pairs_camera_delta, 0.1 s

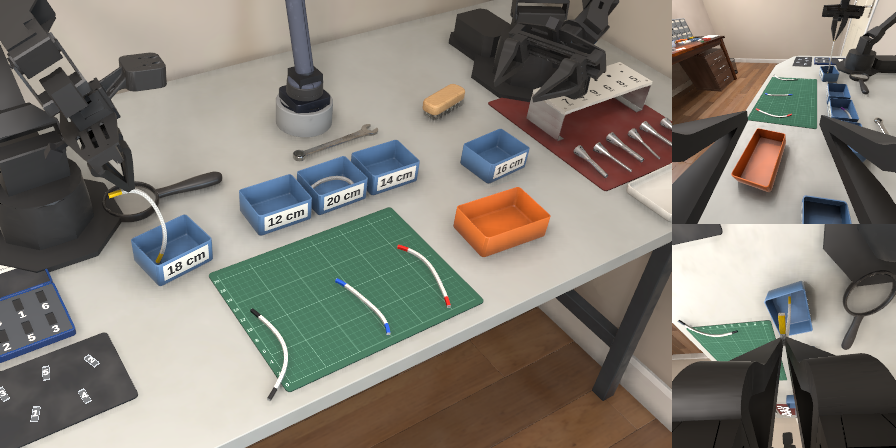R -261 -53 978, 31 65 70, -45 -55 71, 2. L 263 -195 1116, -68 68 -28, -68 -43 60, 66. Camera 773, 5 -75 -66

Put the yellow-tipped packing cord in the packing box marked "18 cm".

R: position x=-2 y=+17 z=+32 rotation rx=+0.7 ry=+0.1 rz=+2.0 grip=-2 | L: position x=+0 y=+0 z=+0
